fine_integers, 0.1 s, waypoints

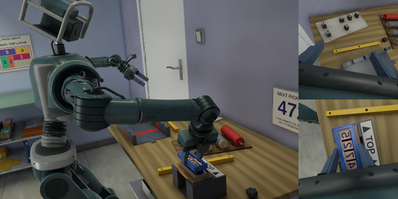R 346 -455 925, 1 45 -89, 100 -1 0, 45. L 473 303 1027, 67 -39 -64, -50 -86 0, 110. Base. Camera -32 -1166 1353, 32 91 -27, 93 -36 -10
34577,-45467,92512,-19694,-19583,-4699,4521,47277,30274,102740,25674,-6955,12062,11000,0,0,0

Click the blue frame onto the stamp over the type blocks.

34510,-45458,91459,-19691,-19585,-4684,3609,47274,30250,102751,25674,-6954,12060,11000,25,-13,-2
